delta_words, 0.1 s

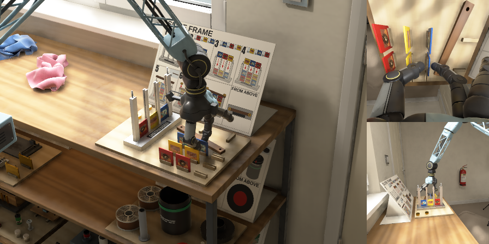R 19 1015 1514, 6 100 8, 55 -10 83, 15, tips 0 -20 176, 30 124 157, 0 18 178, -30 124 157. Camera 1075, -2 53 85, 100 3 0

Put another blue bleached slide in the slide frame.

R right 0 tipaway 0 close 10t500505500i500500500m500496500r500500500
